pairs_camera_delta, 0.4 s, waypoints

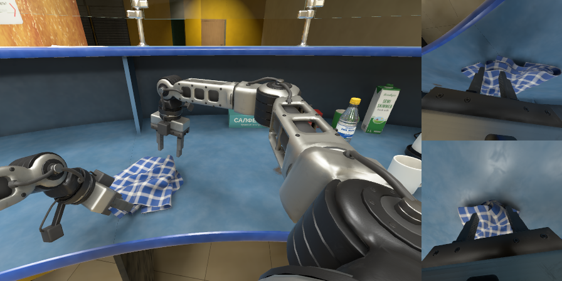R -137 30 634, -12 85 50, 92 29 -26, 60. L -225 160 482, 29 51 81, -86 -24 45, 32. Camera 407, 0 -89 -46

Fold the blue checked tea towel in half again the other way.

R: position x=+0 y=+37 z=+21 rotation rx=-1.3 ry=+1.1 rz=-2.2 | L: position x=+13 y=+20 z=+16 rotation rx=-6.9 ry=-9.0 rz=+3.0
